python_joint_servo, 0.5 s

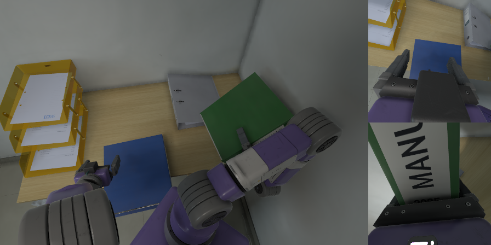R joints 122 48 1 131 -78 -100 -140, 34 -535 201, 72 -69 -5, -44 -39 -81, 82. L joints -75 49 -50 138 -38 -43 37, 394 -102 269, 52 -56 -64, -71 -70 4, 94. Torso joints 277. Camera 10 -57 952, 30 -43 -85, -82 -58 0
right.servo_j([2.135, 0.845, 0.023, 2.289, -1.367, -1.743, -2.451])
right.gripper.move(0.082)
left.servo_j([-1.302, 0.859, -0.879, 2.411, -0.659, -0.746, 0.650])
left.gripper.move(0.094)
torso.move(0.277)

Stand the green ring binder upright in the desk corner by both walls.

right.servo_j([1.963, 0.678, 0.045, 2.170, -1.114, -1.658, -2.568])
right.gripper.move(0.072)
left.servo_j([-1.300, 0.857, -0.880, 2.413, -0.661, -0.748, 0.649])
